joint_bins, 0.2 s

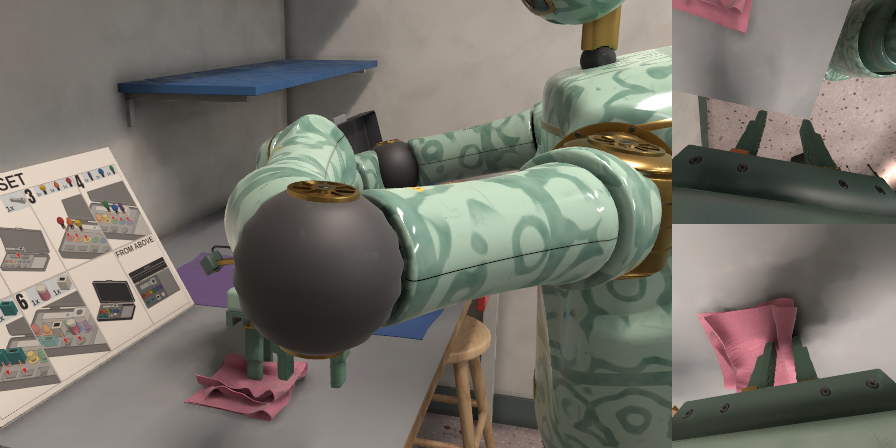R joints 88 5 -87 79 -135 101 -138, 519 41 15, 1 8 -100, 0 -100 -8, 22. L joints 112 65 -94 139 130 -109 19, 369 242 131, 0 0 -100, -100 1 0, 45. Torso joints 221. Base. Camera 135 863 469, 30 -91 -27, -95 -31 -1

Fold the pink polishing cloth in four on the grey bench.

128 127 128 127 128 128 128 37 128 128 128 128 128 128 128 104 128 128 128 128
